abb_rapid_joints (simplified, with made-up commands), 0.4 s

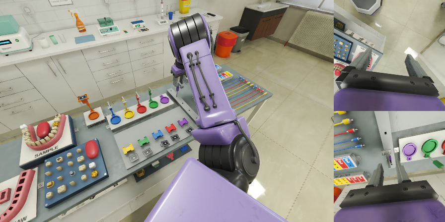R joints 132 24 -45 76 45 -59 -26, 455 -644 138, 13 -6 -99, 38 93 0, 36. L joints 161 -17 -50 107 52 -89 -29, 379 447 343, 0 0 -100, 0 100 0, 94. Torso joints 826. Base. Head -53 48. Camera 97 -63 649, 40 -53 -75, -80 -61 0
T_ROB_R: MoveAbsJ [132.2,24.0,-45.0,76.5,45.2,-58.5,-26.1], v10, fine, tool0;
T_ROB_R: g_MoveTo 35.9;
T_ROB_L: MoveAbsJ [161.3,-16.6,-50.3,107.1,51.9,-88.9,-28.7], v10, fine, tool0;
T_ROB_L: g_MoveTo 94.0;
Set_torso [825.5];
Set_base [0.0,0.0,0.0];
Set_head [-52.7,48.4];

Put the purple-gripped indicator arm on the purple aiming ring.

T_ROB_R: MoveAbsJ [127.3,26.0,-42.7,75.4,47.4,-54.8,-29.3], v100, fine, tool0;
T_ROB_L: MoveAbsJ [161.2,-16.6,-50.3,107.3,51.9,-88.6,-28.9], v10, fine, tool0;
Set_torso [826.7];
Set_base [-0.1,0.0,0.0];
